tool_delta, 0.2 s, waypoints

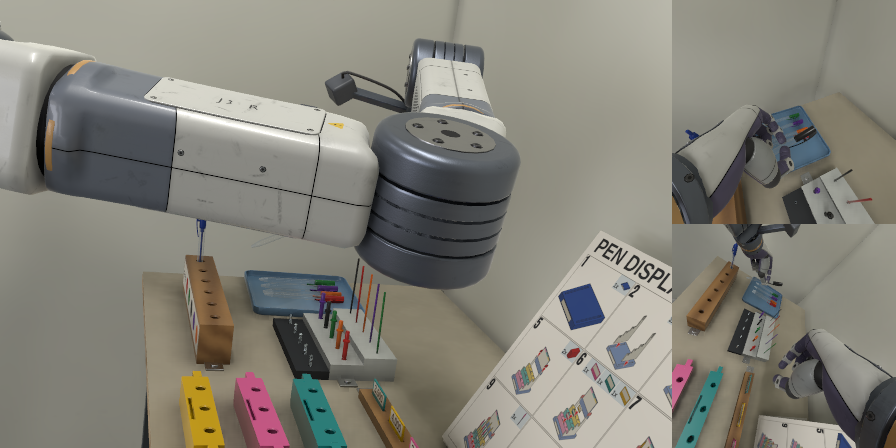R 103 242 982, 0 100 0, 4 0 100, 3, tips 15 34 124, 16 60 125, 6 44 74, -10 40 66, -21 39 60. L -14 333 1294, 54 84 5, 13 -3 -99, 0, tips 18 -37 106, 19 -56 108, 6 -45 63, -10 -42 56, -22 -42 51. Camera 1245, 3 23 97, 99 -13 0

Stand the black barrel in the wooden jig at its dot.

R500500500500500500501t500500500i500501500m500500500r500500500l500500500 L484518481500521502500t500495498i501506497m500500500r500499500l500500500
